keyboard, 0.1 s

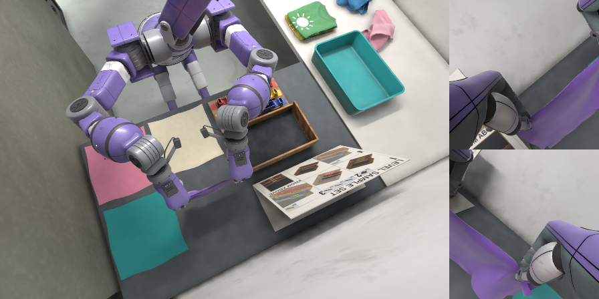R -100 755 89, 3 100 -6, 54 -7 -84, 0, tips 16 40 125, 16 54 126, 6 45 63, -10 43 56. L 62 756 162, 2 100 -7, -28 7 96, 0, tips 15 -43 124, 16 -56 126, 7 -45 63, -10 -43 56. Base. Camera 933, 4 95 32, 100 -4 0

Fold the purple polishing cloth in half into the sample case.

-
